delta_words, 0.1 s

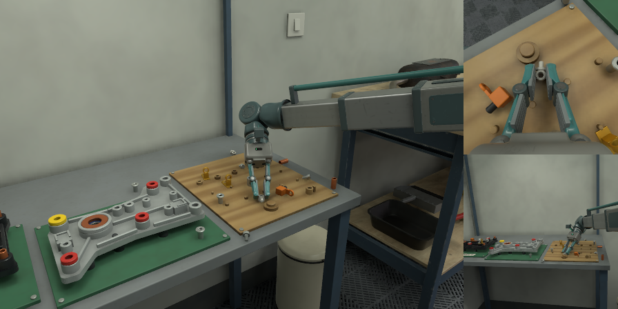R 68 444 818, 3 62 -78, -100 0 -4, 14. Base. Camera 464, -1 38 92, 100 1 0

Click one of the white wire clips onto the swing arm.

R left 1 up 7 near 1 close 14 B500500500
